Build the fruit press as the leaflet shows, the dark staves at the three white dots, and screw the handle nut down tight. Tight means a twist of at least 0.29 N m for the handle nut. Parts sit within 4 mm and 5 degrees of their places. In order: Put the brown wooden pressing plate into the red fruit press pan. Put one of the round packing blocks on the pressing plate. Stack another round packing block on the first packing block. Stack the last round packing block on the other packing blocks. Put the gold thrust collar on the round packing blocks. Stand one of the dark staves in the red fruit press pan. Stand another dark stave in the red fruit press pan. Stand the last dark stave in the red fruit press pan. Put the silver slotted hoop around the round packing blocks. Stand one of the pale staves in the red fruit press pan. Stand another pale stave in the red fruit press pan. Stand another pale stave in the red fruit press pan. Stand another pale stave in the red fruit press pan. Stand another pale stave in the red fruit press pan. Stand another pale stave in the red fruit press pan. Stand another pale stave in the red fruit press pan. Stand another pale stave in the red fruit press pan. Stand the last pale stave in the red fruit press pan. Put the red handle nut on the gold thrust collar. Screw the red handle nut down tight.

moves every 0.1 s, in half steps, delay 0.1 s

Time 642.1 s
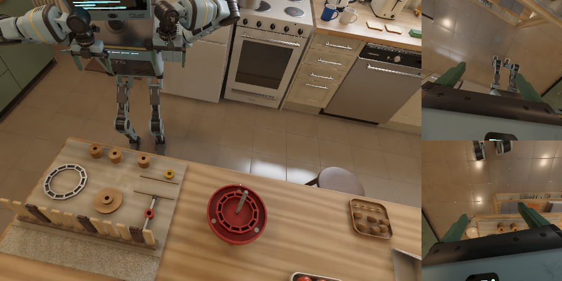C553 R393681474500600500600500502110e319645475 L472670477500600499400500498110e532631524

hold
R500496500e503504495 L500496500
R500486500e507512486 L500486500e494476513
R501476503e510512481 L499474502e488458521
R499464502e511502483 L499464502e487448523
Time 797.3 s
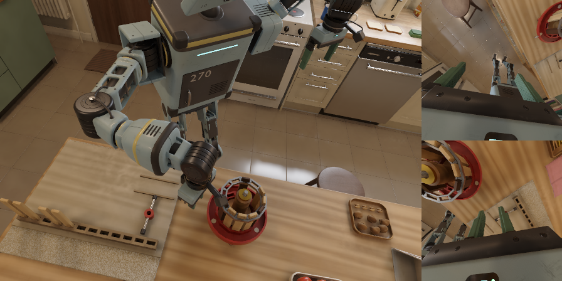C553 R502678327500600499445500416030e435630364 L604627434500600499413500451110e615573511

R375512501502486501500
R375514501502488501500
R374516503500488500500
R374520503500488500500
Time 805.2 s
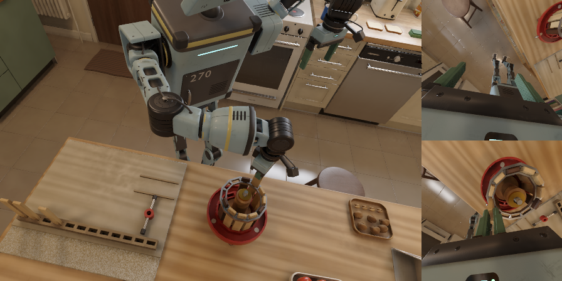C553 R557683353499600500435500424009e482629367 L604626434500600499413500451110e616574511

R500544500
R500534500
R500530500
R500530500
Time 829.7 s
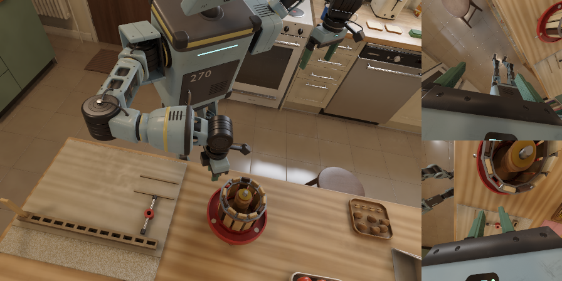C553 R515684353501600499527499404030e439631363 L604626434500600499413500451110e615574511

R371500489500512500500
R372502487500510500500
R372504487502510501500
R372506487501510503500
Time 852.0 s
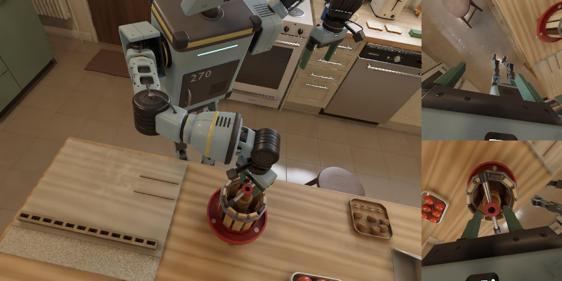C553 R546679340501600500436500577050e473626365 L604626434500600499413500451110e615574511

R500500500500500500460
R500502500500500500460
R500502500500500500468
hold
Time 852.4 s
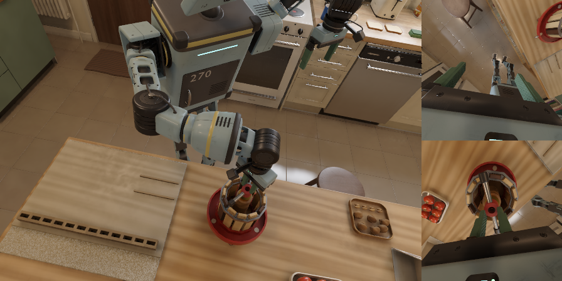C553 R546679340501600500436500577017e473626365 L604626434500600499413500451110e615574511

hold
R499500512
R497500529
R496508545
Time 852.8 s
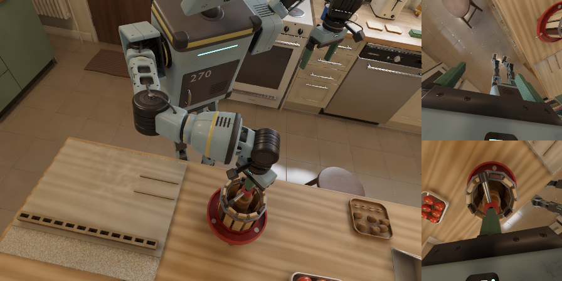C553 R546679340501600500436500577000e473626365 L604626434500600499413500451110e615574511

R496522553e485498497
R500532543
R509532523502496501500
R527528499502488501500
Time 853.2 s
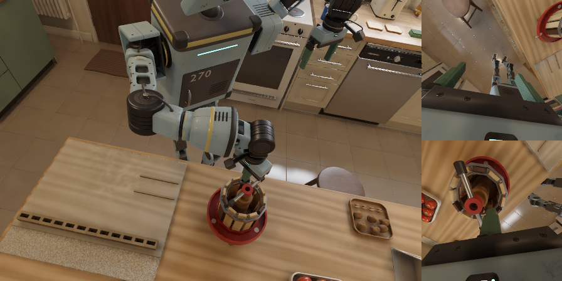C553 R545682350501600500436500576000e470626364 L604626434500600499413500451110e615573511

R550514478500478500500
R558502459500472500500
R546500442500468500500
R521502428498468499500
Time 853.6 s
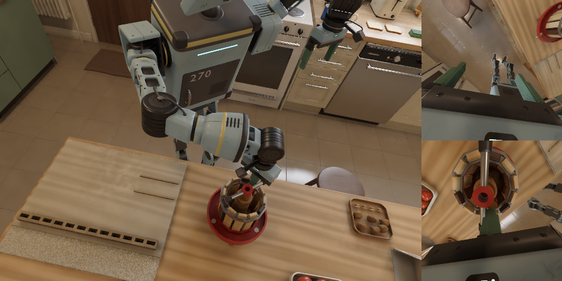C553 R554686347500600501426500567000e480629366 L604626434501600499413500451110e615573511

R491502422498468499500
R460502433498468499500
R438500449498468499500
R426500475498468499500
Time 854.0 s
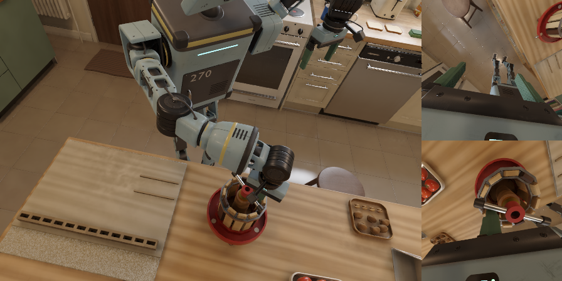C553 R554687333500600501412500547000e486632368 L604627434500600499413500451110e615573511

R422500506499468502500
R432500537499468502500
R449500559500468500500
R476500573500468500500
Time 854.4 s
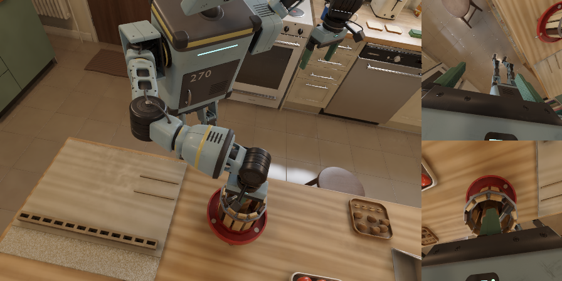C553 R539687332500600500403500524000e468630363 L604626434500600499413500451110e615573511

R506500578502468501500
R536502569502468501500
R558502553502468501500
R573502527502468501500
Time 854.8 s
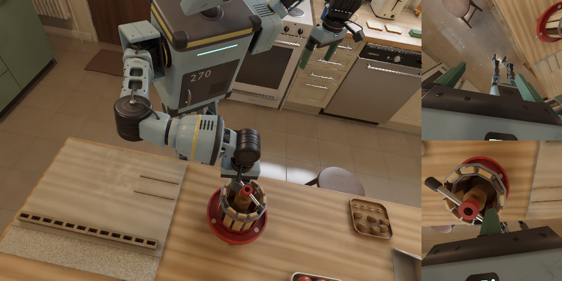C553 R538687347500600500400500500000e463630363 L603626434500600499413500451110e615573511

R579500497503468499500
R571500468501468498500
R554502444500468500500
R526502428498468499500
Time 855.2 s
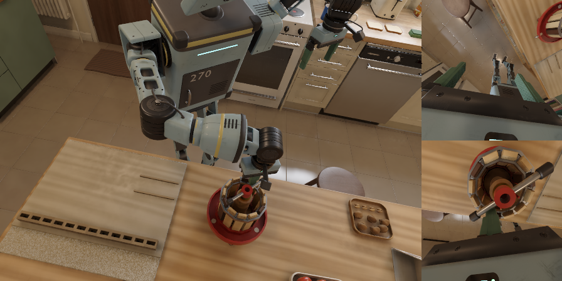C553 R554687348500600501403500476000e479631366 L604626434500600499413500451110e615573511

R499502422498468499500
R468502429498468499500
R444502444498468499500
R428500467498468499500
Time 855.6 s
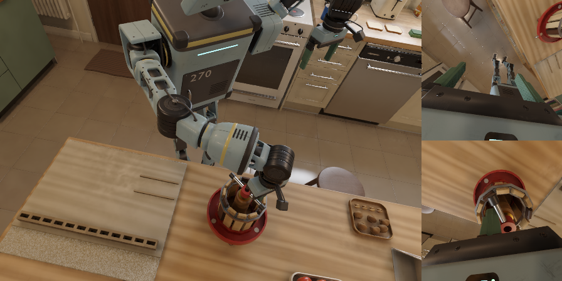C553 R555688333500600501411501454000e487633369 L604626434500600499413500451110e615573511

R421500496500468500500
R426500528500468500500
R442500555500468500500
R467500572500468500500e438488492
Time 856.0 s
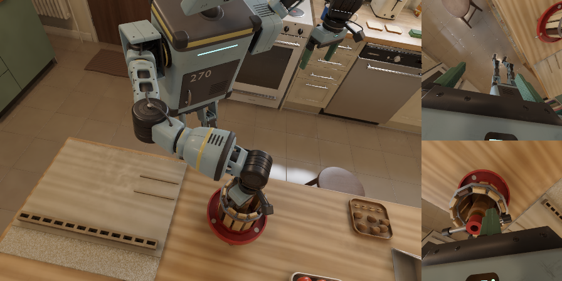C553 R540688331501600501425501434000e469633363 L604626434500600499413500451110e615573511

R499500578500468500500
R526502573502468501500
R552502559502466501500
R571502535502466501500
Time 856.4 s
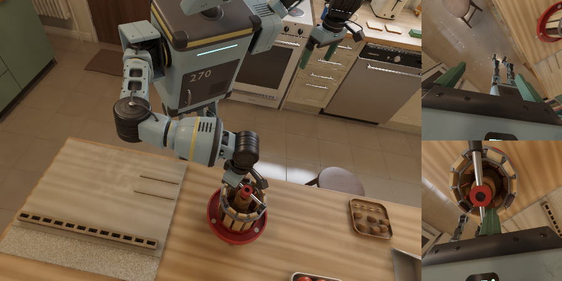C553 R536688345501600500440500420000e462631362 L603626434500600499413500451110e615573511

R578502506502468501500
R573502477500470500500
R559500450498468499500
R534500431498468499500
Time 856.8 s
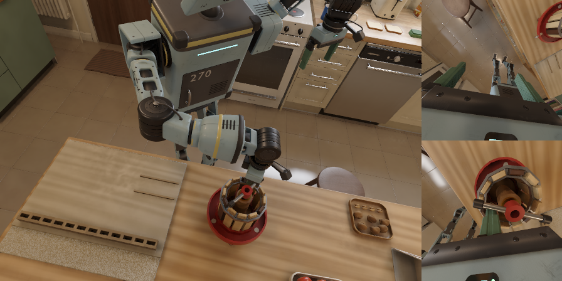C553 R553688349500600501465501406000e478632365 L604626434500600499413500451110e615573511

R506502422500468500500
R477502427500468500500
R452502439498468499500
R433500460498468499500
